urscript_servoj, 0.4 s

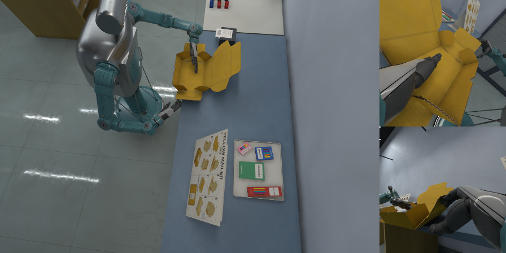R joints -5 27 17 116 115 -52 -29, 440 -222 844, 19 91 -36, 83 4 56, 62, tips 15 8 124, 21 84 125, 4 86 125. L joints 51 36 -34 95 97 -83 28, 459 100 830, -70 -55 -46, -71 59 37, 30, tips 55 -104 75, 27 -144 97, 4 -154 102. Torso joints 179. Base. Camera 646 -768 1920, -7 35 -93, 99 13 -3
servoj([-0.0844, 0.4643, 0.3003, 2.0178, 2.0139, -0.9069, -0.5131]) # right
rq_move(91) # right
set_thumb([0.015, 0.008, 0.124]) # right
set_index([0.021, 0.084, 0.125]) # right
set_middle([0.004, 0.086, 0.125]) # right
servoj([0.8867, 0.6204, -0.5939, 1.6601, 1.6966, -1.4405, 0.4953]) # left
rq_move(175) # left
set_thumb([0.055, -0.104, 0.075]) # left
set_index([0.027, -0.144, 0.097]) # left
set_middle([0.004, -0.154, 0.102]) # left
set_torso([0.179])
set_base([0.000, 0.000, 0.0000])

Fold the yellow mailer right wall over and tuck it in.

servoj([0.0977, 0.5058, 0.2313, 1.9698, 2.0143, -1.0347, -0.6746]) # right
rq_move(89) # right
set_thumb([0.015, 0.009, 0.124]) # right
set_index([0.022, 0.086, 0.126]) # right
set_middle([0.004, 0.085, 0.125]) # right
servoj([0.9015, 0.6145, -0.6163, 1.6296, 1.6895, -1.4693, 0.5354]) # left
rq_move(177) # left
set_index([0.027, -0.143, 0.097]) # left
set_middle([-0.018, -0.152, 0.099]) # left
